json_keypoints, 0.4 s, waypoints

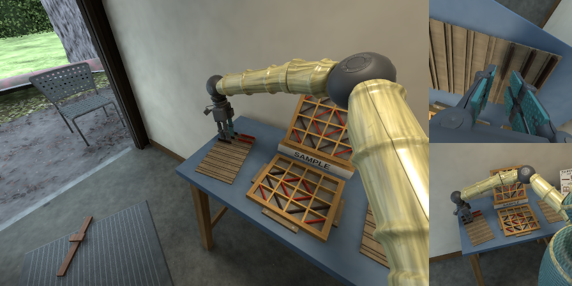R 880 15 71, -8 -19 -98, 93 -36 -1, 26. Base. Camera 172 -45 609, 76 13 -64, 14 -99 -4
{"arm": {"points": [890.2, 38.2, 188.5, 858.7, 23.7, 71.3, 901.7, 7.3, 70.8]}, "base": [0.0, 0.0, 0.000]}

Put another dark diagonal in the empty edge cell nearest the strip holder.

{"arm": {"points": [897.0, 47.6, 185.0, 867.2, 32.2, 67.5, 910.6, 17.1, 67.5]}, "base": [0.0, 0.1, 0.000]}
